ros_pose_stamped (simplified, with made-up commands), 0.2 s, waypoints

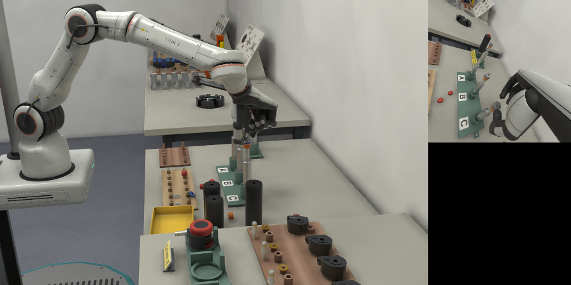R 687 -152 196, 2 3 -100, 66 75 4, 19, tips 24 38 155, 24 95 156, 9 61 105, -14 58 93, -30 56 84. Base. Camera 425 -1483 701, 11 93 -35, 99 -13 -3
pose: {position: {x: 0.6871, y: -0.1518, z: 0.1963}, orientation: {x: 0.352, y: 0.936, z: 0.017, w: 0.006}}
gripper: {position: 0.0189}
thumb: {thumb_x: 0.0244, thumb_y: 0.0382, thumb_z: 0.1550}
index: {index_x: 0.0244, index_y: 0.0953, index_z: 0.1563}
middle: {middle_x: 0.0091, middle_y: 0.0615, middle_z: 0.1049}
ring: {ring_x: -0.0142, ring_y: 0.0579, ring_z: 0.0929}
little: {little_x: -0.0305, little_y: 0.0559, little_z: 0.0840}
base: {forward: 0.0000, left: 0.0000, turn_left: 0.000}

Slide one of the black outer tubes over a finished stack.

pose: {position: {x: 0.6871, y: -0.1522, z: 0.2023}, orientation: {x: 0.352, y: 0.936, z: 0.017, w: 0.006}}
gripper: {position: 0.0190}
thumb: {thumb_x: 0.0244, thumb_y: 0.0383, thumb_z: 0.1550}
middle: {middle_x: 0.0091, middle_y: 0.0615, middle_z: 0.1051}
ring: {ring_x: -0.0143, ring_y: 0.0578, ring_z: 0.0933}
little: {little_x: -0.0300, little_y: 0.0557, little_z: 0.0838}
